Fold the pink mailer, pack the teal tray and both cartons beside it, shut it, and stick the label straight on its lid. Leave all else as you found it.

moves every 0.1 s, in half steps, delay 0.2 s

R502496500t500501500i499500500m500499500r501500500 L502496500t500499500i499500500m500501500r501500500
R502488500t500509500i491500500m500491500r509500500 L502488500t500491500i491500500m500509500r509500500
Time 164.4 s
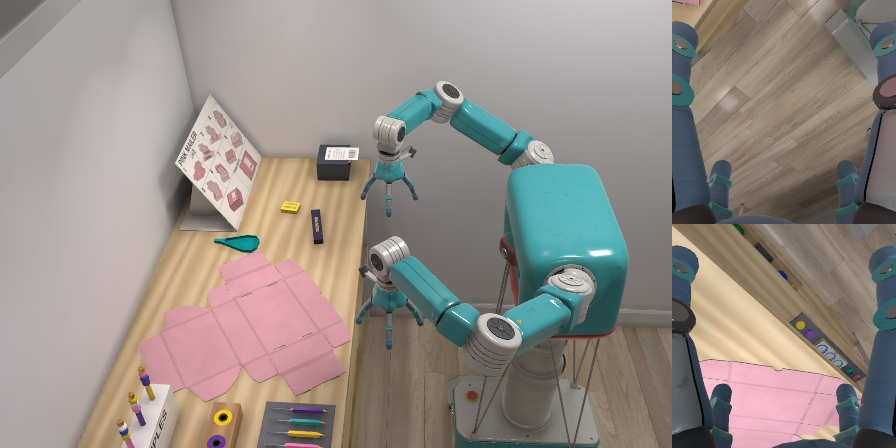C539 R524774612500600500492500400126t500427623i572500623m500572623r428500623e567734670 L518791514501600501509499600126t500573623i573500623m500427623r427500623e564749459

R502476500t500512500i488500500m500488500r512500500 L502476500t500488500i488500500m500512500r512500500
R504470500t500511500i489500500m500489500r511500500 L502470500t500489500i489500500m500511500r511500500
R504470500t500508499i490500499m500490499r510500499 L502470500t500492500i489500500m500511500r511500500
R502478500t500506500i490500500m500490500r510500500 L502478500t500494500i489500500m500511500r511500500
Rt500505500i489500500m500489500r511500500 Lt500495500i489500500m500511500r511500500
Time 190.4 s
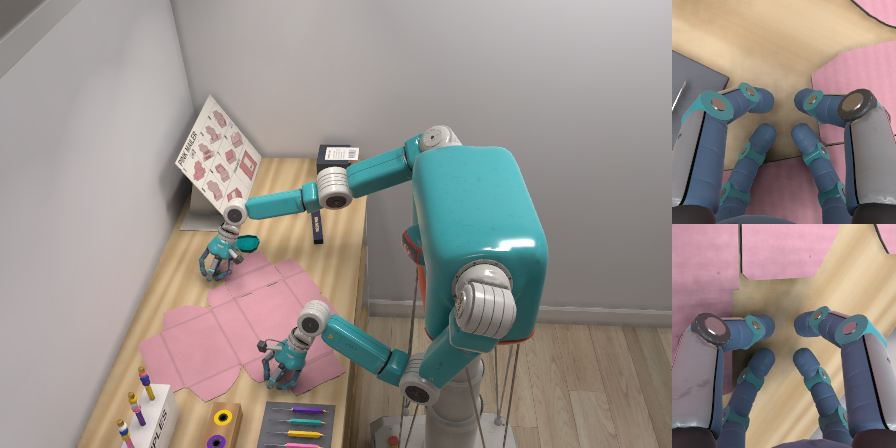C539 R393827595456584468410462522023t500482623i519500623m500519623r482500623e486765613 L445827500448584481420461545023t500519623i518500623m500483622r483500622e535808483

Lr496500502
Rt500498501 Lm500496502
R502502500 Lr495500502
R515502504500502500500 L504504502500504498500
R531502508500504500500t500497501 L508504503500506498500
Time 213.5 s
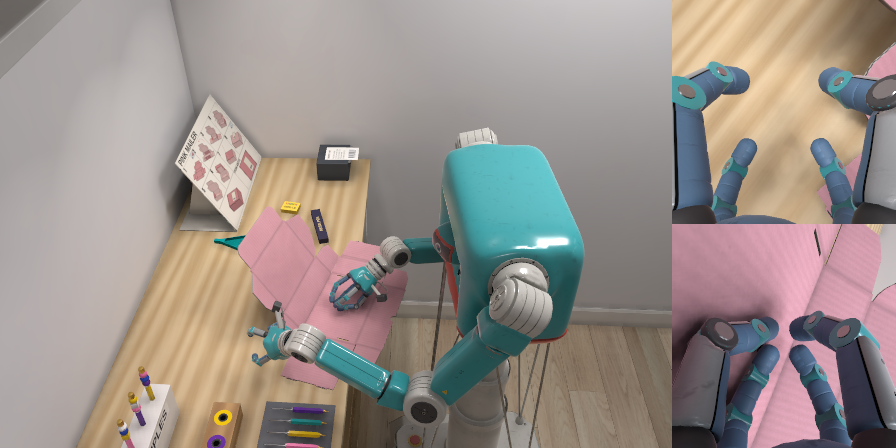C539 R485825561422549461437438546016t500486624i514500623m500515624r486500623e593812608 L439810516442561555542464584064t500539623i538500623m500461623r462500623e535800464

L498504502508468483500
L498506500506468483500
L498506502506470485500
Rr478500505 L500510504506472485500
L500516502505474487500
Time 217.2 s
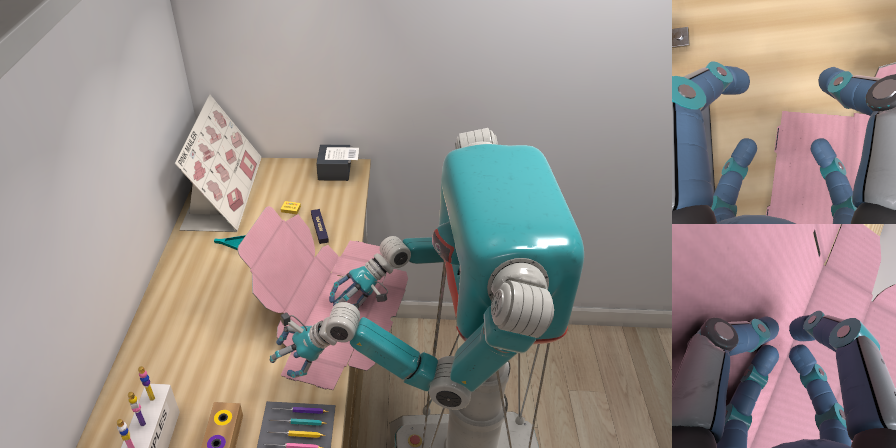C539 R485825561423550461437438546016t500486624i514500623m500515624r485500623e592813608 L454812506432572515466451580064t500539623i538500623m500461623r461500623e551807479

R498504504
Rr485500503
Rr487500503
Rr489500503
Rr490500502
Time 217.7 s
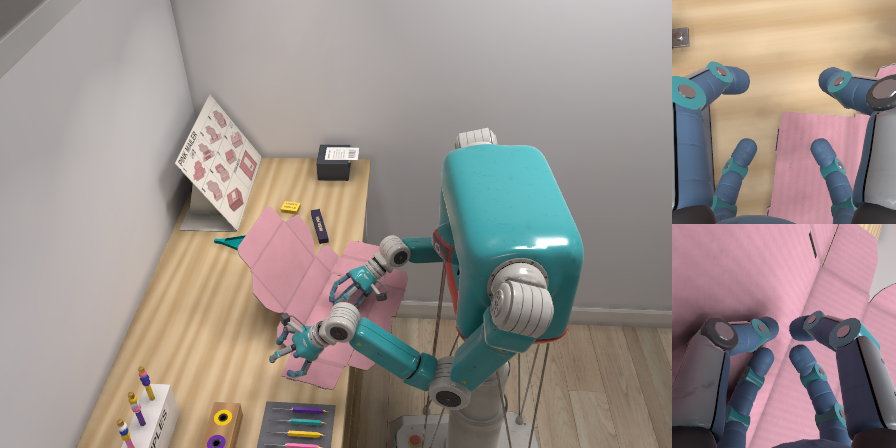C539 R485824561423550460436439547016t500486624i515500623m500515624r480500625e592813607 L454812506432572515466451580064t500539623i538500623m500461623r461500623e551807479

Rr491500502 L496498502500502500500
Rr492500502 L481502512500512500500
R498504504r493500501 L462506523500520500500
Rr494500501 L451508528500526498500
Rr494500501 L451510530500528498500
Rr495500501 L462518523500524500500
Rr495500501 L476526517500516500500
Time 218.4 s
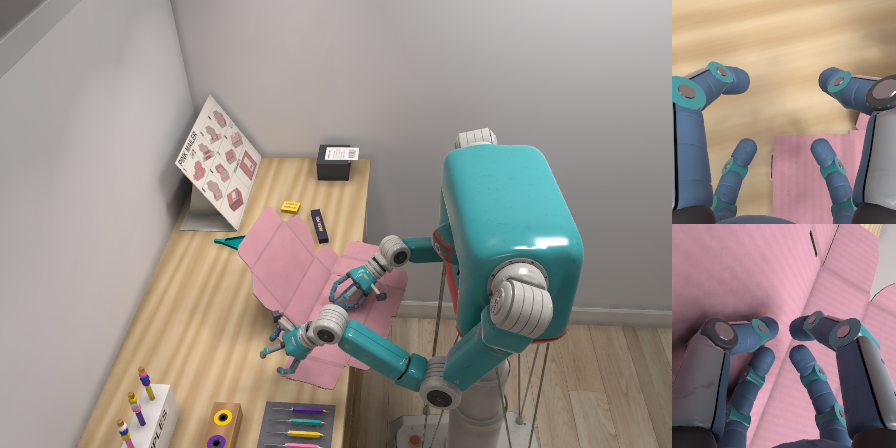C539 R485825561423550460436439547016t500486624i515500623m500515624r481500625e592813608 L447813510435572524477451584064t500539623i538500623m500461623r461500623e544805478

Rr496500501 L489532507500508500500
Rr496500501 L500530502
R500502500r497500501 L504518500
L502504500
Rr498500501
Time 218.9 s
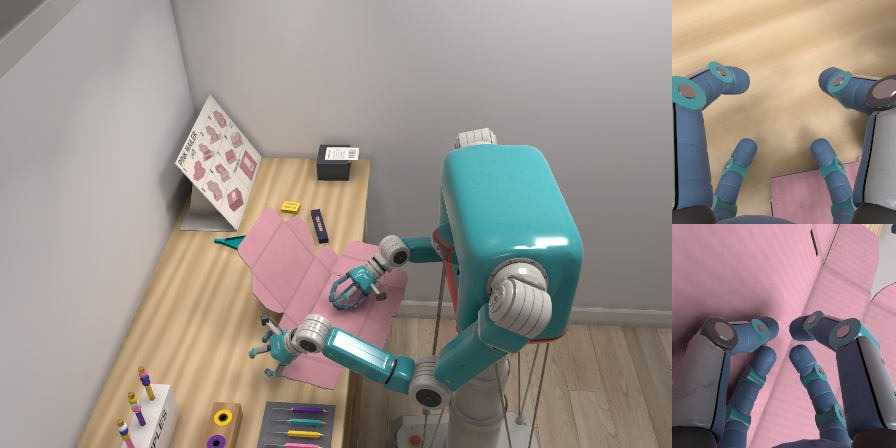C539 R485825561423550460436439547016t500486624i514500623m500515624r483500624e592813608 L441821514439572533488451586064t500539623i538500623m500461623r461500623e540802476

hold
R500502500r498500501
Rr499500501
Rr499500500 L502498500
R500504500r499500500 L502496500
Rr499500500
Rr499500500
hold
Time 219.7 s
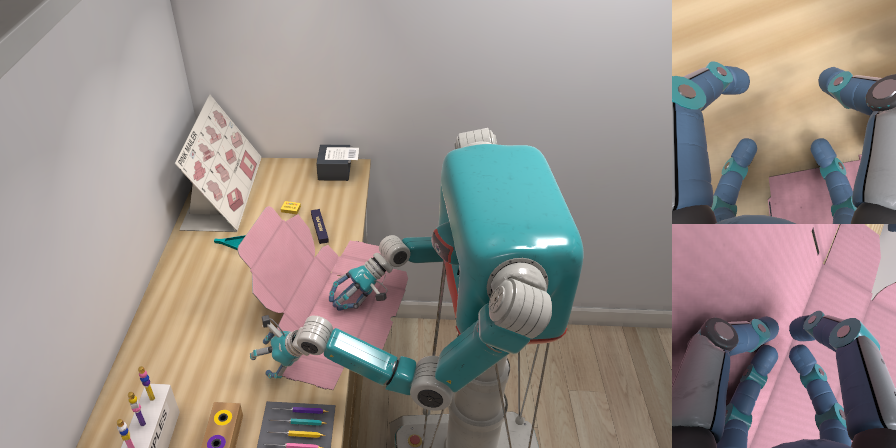C539 R485825561423550461436439547016t500486624i514500623m500515624r485500623e592813608 L441821514439572533488451586064t500539623i538500623m500461623r461500623e540803476

hold
L500500500
Rr498500501 L500506500
L502510500
L502510500
L500510500
L500508500
L502508500
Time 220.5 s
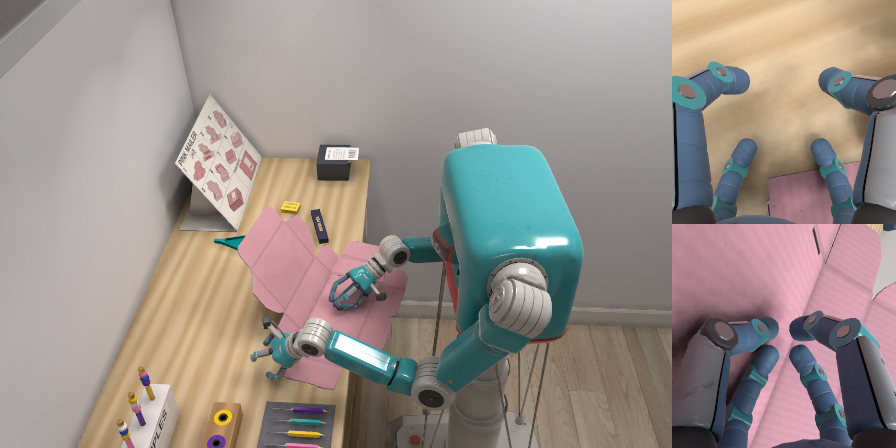C539 R485825562423550461436438547016t500486624i515500623m500515624r486500623e592813608 L441823514439572533488451586064t500539623i538500623m500461623r461500623e541803476

Rr498500501
L500508498
R500504498 Lm500499500r497500501
hold
Lm500498500
Lr496500501
L507506493r495500501
Rr497500501 L523506487498498498500
